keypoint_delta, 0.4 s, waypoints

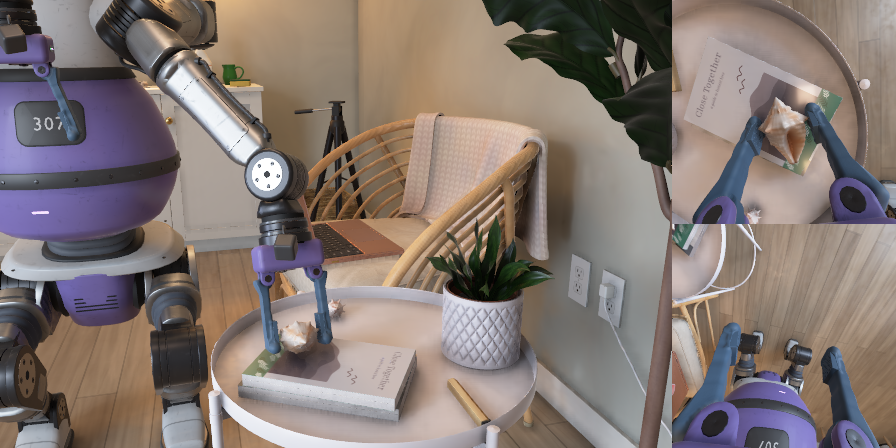R -402 86 764, 0 100 0, -97 0 -23, 100. L -54 344 692, 12 94 -32, -94 0 -35, 52. Camera 917, 0 27 96, 100 2 0

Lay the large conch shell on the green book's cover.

R500500500 L500508501485500493515500505
